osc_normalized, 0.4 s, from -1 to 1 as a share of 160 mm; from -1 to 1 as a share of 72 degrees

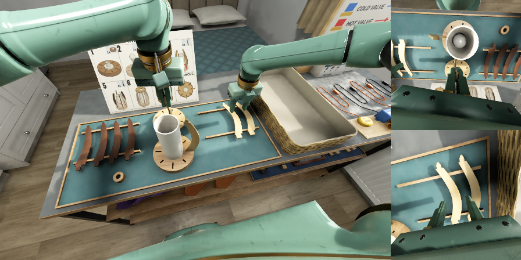R 536 -286 74, 1 0 -100, 1 -100 0, 45. L 483 -6 223, 1 -1 -100, 20 98 -1, 5. Base. Camera 161 -17 523, 56 -13 -82, -23 -97 0

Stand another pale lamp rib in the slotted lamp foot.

[-0.009, 0.003, -0.098, 0.000, 0.001, -0.007, 0.17, -0.022, -0.001, -0.022, 0.000, 0.000, 0.000, 1.00, 0.000, 0.000, 0.000]
